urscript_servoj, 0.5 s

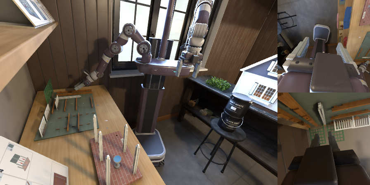R joints 104 48 84 21 136 35 22, 24 -724 942, 22 -80 -55, 96 26 0, 31. L joints -28 22 4 99 0 55 28, 413 0 1244, 0 0 -100, 0 -100 0, 94. Torso joints 897. Base. Camera 1037 -383 1448, -87 17 -46, 14 98 11
servoj([1.8071, 0.8421, 1.4685, 0.3704, 2.3673, 0.6125, 0.3813]) # right
rq_move(171) # right
servoj([-0.4862, 0.3766, 0.0766, 1.7340, 0.0005, 0.9558, 0.4859]) # left
rq_move(0) # left
set_torso([0.897])
set_base([0.000, 0.000, 0.0000])

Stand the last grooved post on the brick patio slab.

servoj([1.8061, 0.9155, 1.4358, 0.3371, 2.3867, 0.6139, 0.3682]) # right
servoj([-0.4854, 0.3760, 0.0768, 1.7347, 0.0005, 0.9550, 0.4851]) # left
set_base([0.000, 0.000, 0.0001])
